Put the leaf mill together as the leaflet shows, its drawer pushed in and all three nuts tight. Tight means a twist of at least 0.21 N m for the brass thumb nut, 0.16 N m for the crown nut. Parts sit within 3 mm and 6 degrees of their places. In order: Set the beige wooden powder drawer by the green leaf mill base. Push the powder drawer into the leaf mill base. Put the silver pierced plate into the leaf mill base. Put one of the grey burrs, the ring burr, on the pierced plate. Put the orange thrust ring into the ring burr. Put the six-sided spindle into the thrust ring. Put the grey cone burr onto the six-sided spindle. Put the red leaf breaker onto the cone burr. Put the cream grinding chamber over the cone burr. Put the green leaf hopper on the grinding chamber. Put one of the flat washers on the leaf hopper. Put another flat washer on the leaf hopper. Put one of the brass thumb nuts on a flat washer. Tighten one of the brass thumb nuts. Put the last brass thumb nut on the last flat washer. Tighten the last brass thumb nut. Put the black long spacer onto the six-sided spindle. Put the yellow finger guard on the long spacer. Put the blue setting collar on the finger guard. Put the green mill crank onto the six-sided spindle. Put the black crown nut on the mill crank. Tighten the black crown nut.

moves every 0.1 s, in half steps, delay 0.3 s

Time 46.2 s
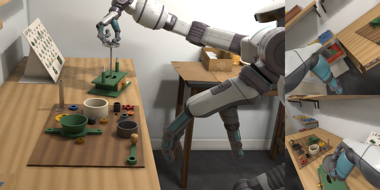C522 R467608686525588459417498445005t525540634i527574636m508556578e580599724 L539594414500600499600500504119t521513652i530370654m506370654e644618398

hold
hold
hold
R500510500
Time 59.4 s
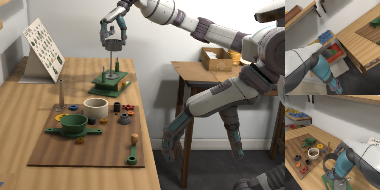C522 R472598668514594468409500459047t522513653i521606655m509556578e586593728 L539594414500600499600500504119t521513652i530370654m506370654e644618398

R490562556
R494582526
R500590506e526520512
R502592499
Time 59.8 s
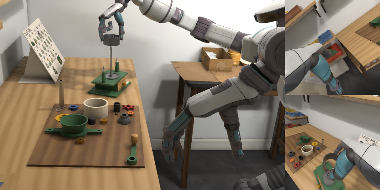C522 R468601685515594468408501460047t522513653i521606655m509556578e586594728 L538594414500600499600500504119t521513652i530370654m506370654e644618398

R502590499
R502592499
R502580501
R502558501
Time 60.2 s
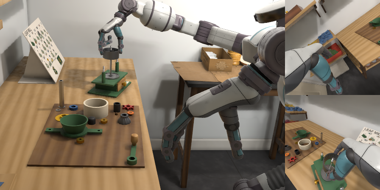C522 R468619687515594469408501460047t522513653i521606655m509556578e591598730 L538594414500600499600500504119t521513652i530370654m506370654e644618398

R502532499
R499518498
R499510498
hold
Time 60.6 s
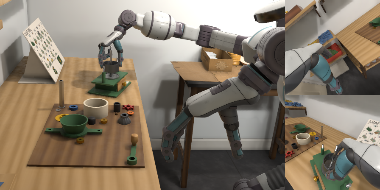C522 R468635687515594469408501460047t522513653i521606655m509556578e594603731 L538594414500600499600500504119t521513652i530370654m506370654e644618398

hold
hold
hold
hold
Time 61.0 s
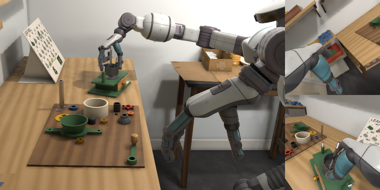C522 R468637686514594469408501460047t522513653i521606655m509556578e594604731 L538594414500600499600500504119t521513652i530370654m506370654e644618398

Rt502535494
R502494499
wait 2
R500496500
hold
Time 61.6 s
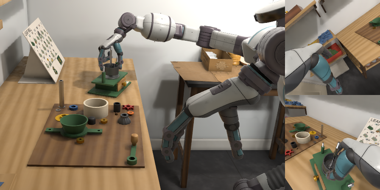C522 R468637686514594469408501460047t521513653i521606655m509556578e594604731 L538594414500600499600500504119t521513652i530370654m506370654e644618398

R500498500
R500506500499500498500
R498516499499500496500
R498518499
R498512499e502498499
Re502492501
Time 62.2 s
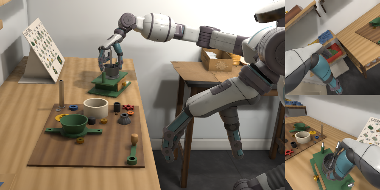C522 R468639686516594468408502460047t521513653i521606655m509556578e593604731 L539594414500600499600500504119t521513652i530370654m506370654e644618398

R502496501
hold
hold
hold
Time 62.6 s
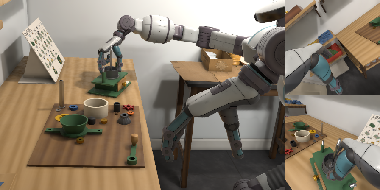C522 R468641686516593468408502460047t521513653i521606655m509556578e593604731 L538594414500600499600500504119t521513652i530370654m506370654e644618398

R499500498t502518498i502482499
Rt500499500i500499500
Ri500501500
hold
Rt500501500i500501500
Rt501500500
Rt500496500i500505500m500500501
Rt501493500m500499507
hold
Ri501500500m500500507
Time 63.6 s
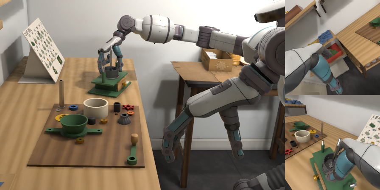C522 R468641686516594468408502460052t521510653i521609655m509556578e593604731 L539594414500600499600500504119t521513652i530370654m506370654e644618398

Rt500499500i500499500m500500507
Rm500500507
hold
Rm500500503
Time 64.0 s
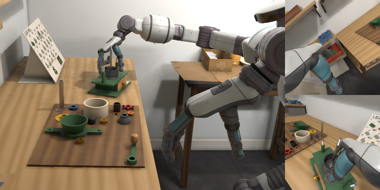C522 R468641686516594468408502460059t521504653i521613655m509555586e593604731 L539594414500600499600500504119t521513652i530370654m506370654e644618398

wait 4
R501500502
hold
hold
hold
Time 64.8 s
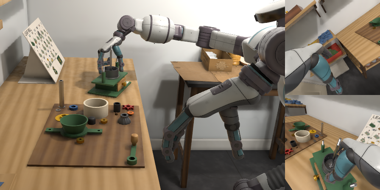C522 R468641686516594468408502460059t521504653i521612655m509555593e593604731 L539594414500600499600500504119t521513652i530370654m506370654e644618398

R500474500
R499442498
R499408498
R499394498
R500386500e477466491
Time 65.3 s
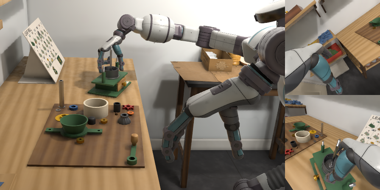C522 R468638686516593468408502460059t521504653i521612655m508555593e593604731 L539594414500600499600500504119t521513652i530370654m506370654e644618398

R499388498t500503500i500498500
R506404484500498500500t500506500i500495500
R514434465500496500500t500508499i500492499
R524486440500494500500t501509494i501490493
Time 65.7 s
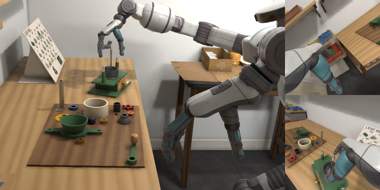C522 R468617686516594468408502460059t521504653i521612655m508555593e590599729 L539594414500600499600500504119t521513652i530370654m506370654e644618398

R530530418501492502500t502511486i502489488
R534556407501492502500t503511482i503490484
R535558406501492502500i502491487e523512510
R535558404500492500500t501506493i502492493e512510505
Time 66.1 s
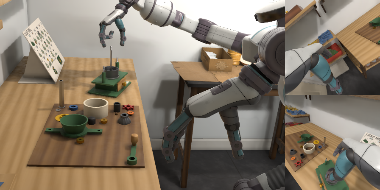C522 R471607677516594469409502458043t522514650i522601651m508555593e588596729 L539594414500600499600500504119t521513652i530370654m506370654e644618398

R535558404498492501500t500506498i501497498e509512504
R532558403498492501500t499504499i500497499e504516501
R531556405501492502500t499501500e495512497
R531558403501492502500
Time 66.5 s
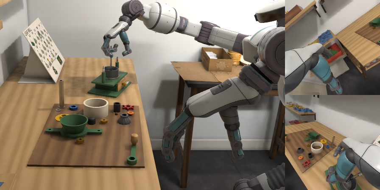C522 R478619658517594471412501453026t525525634i525589636m508555593e592599730 L539594414500600499600500504119t521513652i530370654m506370654e644618398

R533556403501492502500
R533556403501492502500t501503499i501497499m500500499
R533556403501492502500t501500499i500500501m500499500
R533556405500492500500t500503499i500498500m500500499
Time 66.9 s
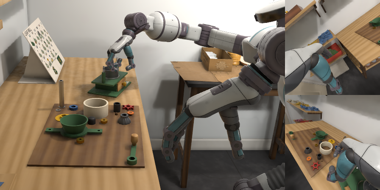C522 R485630639517595473415500448023t524527634i525587635m508555593e591602730 L539594414500600499600500504119t521513652i530370654m506370654e644618398

R531558405500492500500t500501500i500501500m500500501e471520483
R530562408501492502500i500501500e470520481
R527566414499492502500e470524479
R521562439t500499500
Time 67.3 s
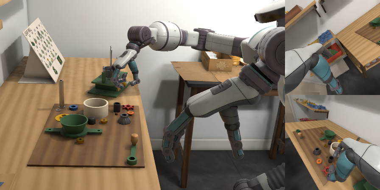C522 R492641619518595474418501443020t524529633i525586635m509554592e586606727 L539594414500600499600500504119t521513652i530370654m506370654e644618398

R512554468
R506532490500500500500
hold
hold
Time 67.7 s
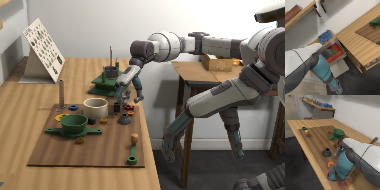C522 R497655604519595475420500440021t524529633i525587635m508554593e580612723 L538594414500600499600500504119t521513652i530370654m506370654e644618398

hold
hold
R498520499
R496536499
R498542501502500499500
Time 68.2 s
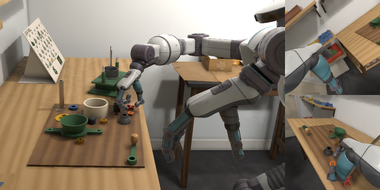C522 R497657604519595475420500439021t524529633i525587635m508554593e580613722 L539594414500600499600500504119t521513652i530370654m506370654e644618398

R500532500
hold
R500506500
hold
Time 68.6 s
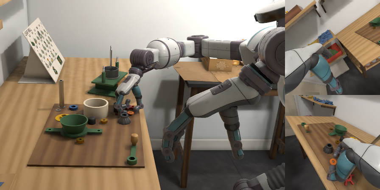C522 R497663604519595476420500439021t524529633i525587635m508554593e580615722 L539594414500600499600500504119t521513652i530370654m506370654e644618398

Rt500503500i500497500
Rt500507500i501493500
Rt500510500i501490500
Rt500510500i501489500
Ri500495500
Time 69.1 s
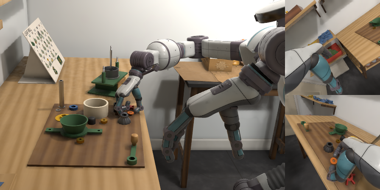C522 R497665604519595476420500439021t524529633i525587635m508554593e580616722 L539594414500600499600500504119t521513652i530370654m506370654e644618398

Rt500496499i500499498m500500499
Rt501499498i501496497m500499496
Rt501502497i501493496
Ri501494498m500500496
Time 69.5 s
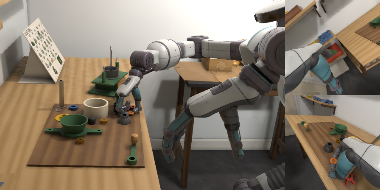C522 R497664604519595476420500440009t524537634i526579636m509554593e580615722 L539594414500600499600500504119t521513652i530370654m506370654e644618398

R502496499t500507498i501493498m500500496
R500494500i501492498m500500496
R500490500m500500496
R500488500t501506498m500500496
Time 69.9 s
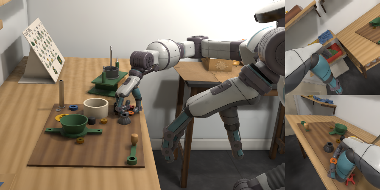C522 R497665604519595476420500439009t525536632i526577634m509554589e580616722 L539594414500600499600500504119t521513652i530370654m506370654e644618398

R500484500m500500496
R500486500
Rm500501497
hold
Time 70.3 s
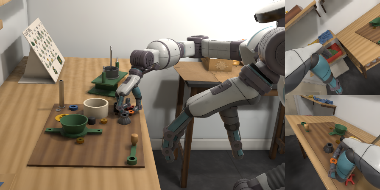C522 R497663604519595476420500440009t524536633i526577635m509554584e580615722 L539594414500600499600500504119t521513652i530370654m506370654e644618398

hold
R500492500m500501498
R500482500
R500470500
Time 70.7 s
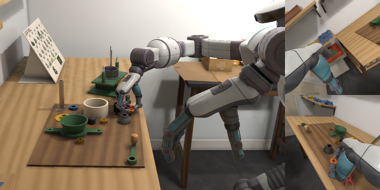C522 R497661604519595476420500440009t524536633i526577635m509555580e580615722 L539594414500600499600500504119t521513652i530370654m506370654e644618398

R500464500e499482502
R496454509
R490446525
R480442557500502500500
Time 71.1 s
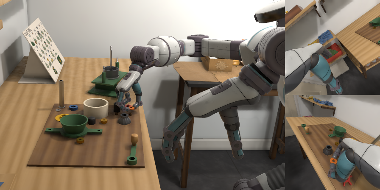C522 R497658604519595476420500440010t524536633i526577635m509556578e580614722 L539594414500600499600500504119t521513652i530370654m506370654e644618398

R468444585
R462444601498502499500
R462446601498502499500e527476518
R464446600e525474516
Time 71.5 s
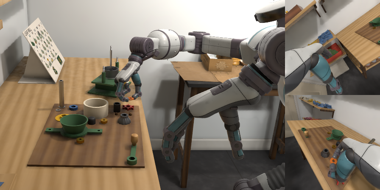C522 R495648609518595476420500440010t524536633i526577635m509556578e581609724 L539594414500600499600500504119t521513652i530370654m506370654e644618398

R465444602500502500500e520476513
R465446602500504500500e517484510
R465446602e512484507
R464446600e501484502
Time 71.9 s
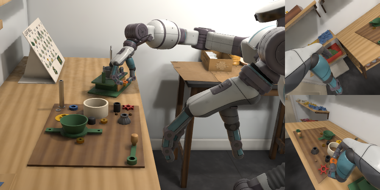C522 R487637629518595474419500441010t524536632i526577635m509556578e587605727 L539594414500600499600500504119t521513652i530370654m506370654e644618398

R464446600500502500500e498484501
R464446600
R465444602500504500500
R464446600
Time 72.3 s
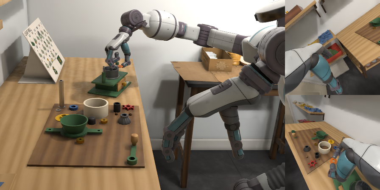C522 R480626650518595473418499443010t524536632i526577635m509556578e590601729 L539594414500600499600500504119t521513652i530370654m506370654e644618398

R464448598502502501500
R467458589502502501500e479482489
R474474573e481482490
R484492543
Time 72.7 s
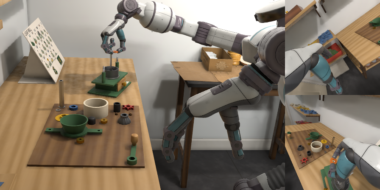C522 R473614670517595472417499444010t524536632i526577635m509556578e588599728 L539594414500600499600500504119t521513652i530370654m506370654e644618398

R494508516
R498512501
hold
hold
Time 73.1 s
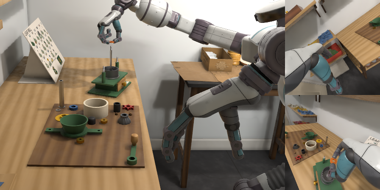C522 R467608685516595472417498445010t524536632i526577635m509556578e584596726 L539594414500600499600500504119t521513652i530370654m506370654e644618398

hold
R502508499501500502500
R501514498501500504500
R502516499
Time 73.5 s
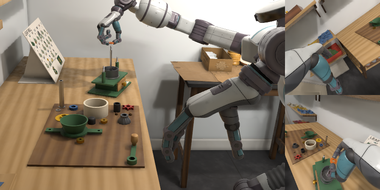C522 R467610685516595473417499445010t524536632i526577635m509556578e584596726 L539594414500600499600500504119t521513652i530370654m506370654e644618398

R502512499
R502512499
R500510500
R500506500t502505499i502492496
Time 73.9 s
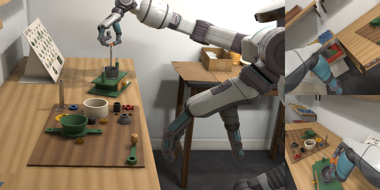C522 R467612685515595473417498445010t524536632i526577635m509556578e585597727 L539594414500600499600500504119t521513652i530370654m506370654e644618398

hold
hold
hold
R500510500502500499500
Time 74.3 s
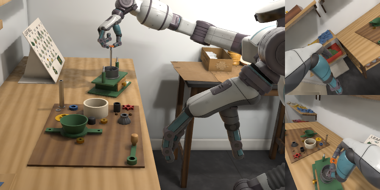C522 R467614685515595473417497445010t524536633i526577635m509556578e586598727 L539594414500600499600500504119t521513652i530370654m506370654e644618398

R498520501506500498500
R498528501
R500530500
R501540502499500498500
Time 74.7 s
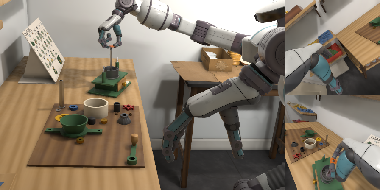C522 R467614685515595474417498445010t525536633i527577635m509556578e586598727 L539594414500600499600500504119t521513652i530370654m506370654e644618398

R500550500498500499500
R500560500498500499500
R502564499498500499500
R500568500e514514505
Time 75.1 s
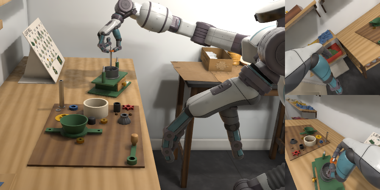C522 R467622685516596476417500445010t525536633i527577635m509556578e587601728 L539594414500600499600500504119t521513652i530370654m506370654e644618398

R500568500e514512505
R501552502
R502534499
R500514500
